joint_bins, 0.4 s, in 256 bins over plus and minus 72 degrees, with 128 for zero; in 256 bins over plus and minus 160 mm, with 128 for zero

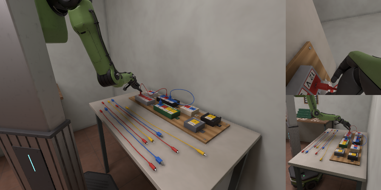R joints 3 13 78 -26 -44, 553 -316 894, 40 -59 -70, 83 56 0, 13, tips 15 27 124, 15 67 126, 6 44 74, -10 40 66. Torso joints 895. Base. Camera -501 -531 1258, 92 17 -36, 17 -99 -2

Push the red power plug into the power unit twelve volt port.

129 128 126 129 128 0 128 133 128 129 121 128 128 128 128 128 128 128 128 128 128 128
